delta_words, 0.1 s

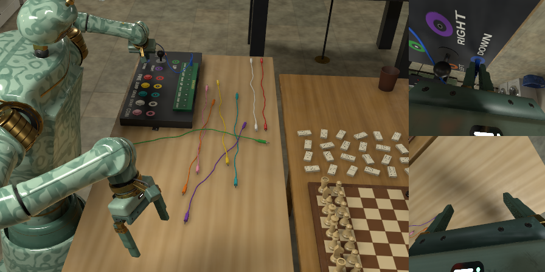R -116 838 744, 31 94 -15, -47 1 -89, 110. L -249 1019 1917, 5 81 58, -100 1 6, 10. Base. Camera 1840, 0 60 80, 100 -1 0

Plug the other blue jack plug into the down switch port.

R right 0 L up 1 tipaway 0 open 15 B500500500
